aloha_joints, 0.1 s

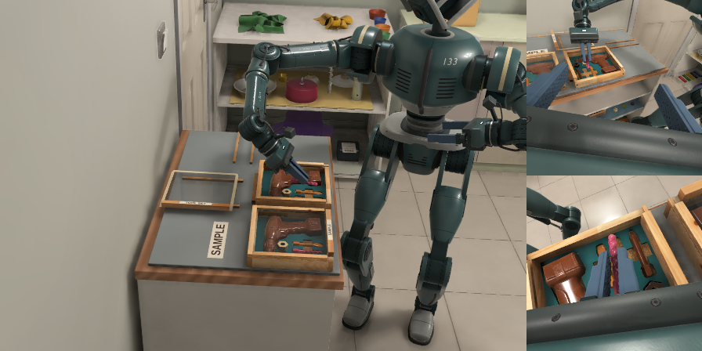R joints 93 57 -112 78 -33 70 -98, 484 -249 80, -12 73 -67, 99 17 0, 10. L joints 49 40 -26 101 124 -78 126, 433 97 283, -14 -96 -25, -98 17 -10, 110. Torso joints 340. Base. Camera 2007 234 1032, -80 -32 -51, -39 92 3
[0.859, 0.703, -0.461, 1.769, 2.158, -1.368, 2.192, 1.00, 1.617, 0.992, -1.959, 1.358, -0.574, 1.220, -1.717, 0.10, 0.340, 0.000, 0.000, 0.000]

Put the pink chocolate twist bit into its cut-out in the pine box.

[0.859, 0.702, -0.461, 1.769, 2.158, -1.368, 2.192, 1.00, 1.592, 0.904, -1.940, 1.267, -0.572, 1.314, -1.792, 0.07, 0.340, 0.000, 0.000, 0.000]
